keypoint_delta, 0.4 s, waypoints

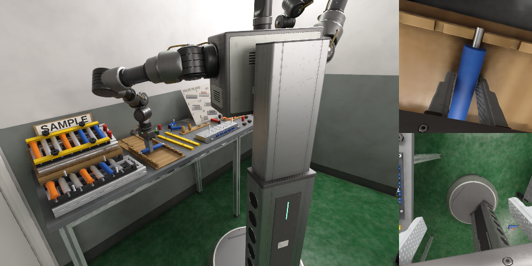R 430 102 1118, 0 100 0, 92 0 -40, 110. L -323 494 1028, 0 100 0, -68 0 73, 29. Base. Camera 525, -3 38 93, 100 7 0

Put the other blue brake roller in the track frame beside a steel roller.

R500500500 L500499500510500489490500511 B500500500
